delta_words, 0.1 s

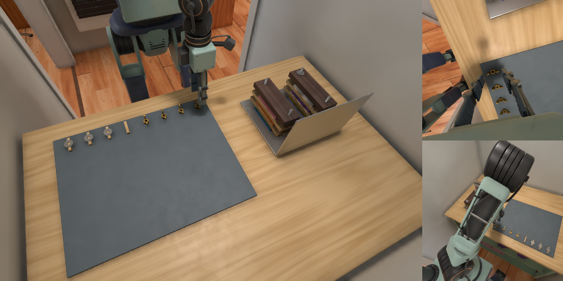R -12 527 510, 1 100 0, 39 0 -92, 50. Base. Camera 605, 4 84 53, 100 -5 0

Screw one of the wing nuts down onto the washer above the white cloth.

R left 2 down 2 tipaway 0 B500500500
